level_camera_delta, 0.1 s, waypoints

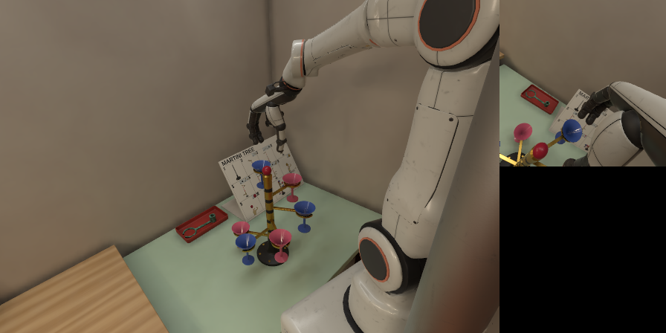R 28 347 790, 0 100 1, -64 -1 77, 80, tips 21 16 177, 33 117 178, 9 117 178, -14 57 94, -31 56 85. Base. Camera 790, -4 48 88, 100 9 0

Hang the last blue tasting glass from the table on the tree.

R513477485498500499499t500500500i501500501m500500500r500500500l500500500 B500500500
